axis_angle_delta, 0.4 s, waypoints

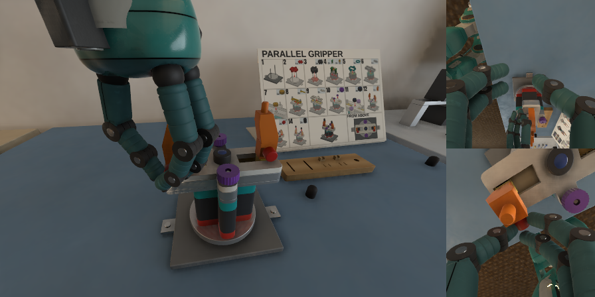R 333 23 150, -3 0 -100, -46 -89 1, 5, tips 0 -12 145, 12 15 146, -12 6 146. L 343 253 224, 0 -31 -95, 100 -7 2, 26, tips 0 22 145, 12 -21 146, -12 -21 146. Base. Head -9 30. Camera 197 -15 250, 85 -14 -51, -16 -99 0

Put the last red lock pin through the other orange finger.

right position: 0.6 0.0 0.0; rotation: 0.50 -0.86 0.10 0.6; gripper: 0.0; thumb: 0.0 0.3 -0.1; index: 0.0 -0.6 -0.2; middle: 0.0 0.0 0.0
left position: 0.0 0.0 0.0; rotation: 0.99 -0.15 -0.04 0.8; gripper: 2.5; thumb: 0.0 0.0 0.0; index: 0.0 0.0 0.0; middle: 0.0 0.0 0.0
base: 0.0 0.0 0.0
head: 0.1 0.0
